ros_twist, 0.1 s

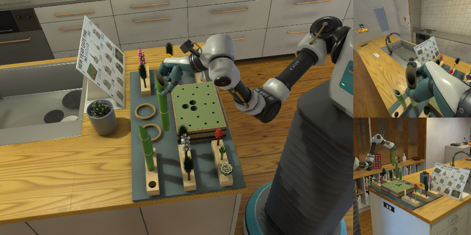R 614 -278 407, 64 3 -77, 5 -100 1, 11, tips 15 29 124, 15 65 125, 6 45 63, -10 43 56, -22 42 50. Base. Camera 909 370 1054, -31 -60 -74, -85 52 -6

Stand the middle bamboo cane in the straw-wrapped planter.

twist: {linear: {x: 0.005, y: -0.001, z: -0.003}, angular: {x: 0.00, y: 0.00, z: 0.00}}
gripper: {position: 0.000}
thumb: {thumb_x: 0.000, thumb_y: 0.000, thumb_z: 0.000}
index: {index_x: 0.000, index_y: 0.000, index_z: 0.000}
middle: {middle_x: 0.000, middle_y: 0.000, middle_z: 0.000}
ring: {ring_x: 0.000, ring_y: 0.000, ring_z: 0.000}
little: {little_x: 0.000, little_y: 0.000, little_z: 0.000}
cmd_vel: {linear: {x: -0.123, y: -0.156}, angular: {z: 0.01}}
